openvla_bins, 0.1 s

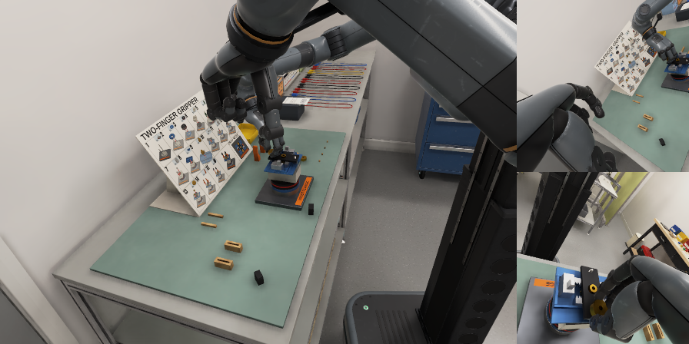R 41 -67 995, 11 84 53, 62 36 -70, 17, tips 16 29 124, 25 65 125, 6 62 125, -13 40 64. L -13 -57 443, 9 82 56, 65 38 -66, 32, tips 17 -13 109, 27 -79 110, 6 -44 75, -13 -40 67. Base. Camera 660, -9 -83 -55

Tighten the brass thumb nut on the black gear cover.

128 128 128 130 144 139 6 128 128 128 128 128 128 128 127 128 128 128 127 128 128 128 128 128 128 84 128 128 128 128 128 128 128 128 128 128 128 128 128 128 128
